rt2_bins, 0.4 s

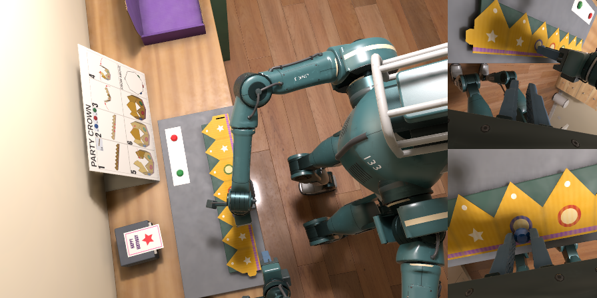R 445 54 54, 0 -1 -100, 0 -100 1, 23. L 404 215 155, 0 -65 -76, 0 -76 65, 14. Base. Camera 474 257 1379, -1 -30 -95, -98 20 -5

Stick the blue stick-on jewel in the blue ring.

0 133 127 122 128 128 128 222 128 128 128 128 128 128 224 128 128 128
